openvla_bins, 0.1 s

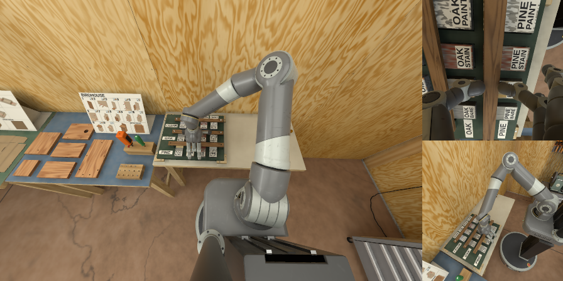R -99 23 915, 0 50 86, -4 86 -50, 20, tips 0 -24 159, 30 96 176, 0 18 161, -30 95 176. Base. Camera 879, 0 -50 -87

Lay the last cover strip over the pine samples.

128 129 129 128 128 128 7 128 128 128 128 128 128 128 128 128 128 128 128 128 128 128
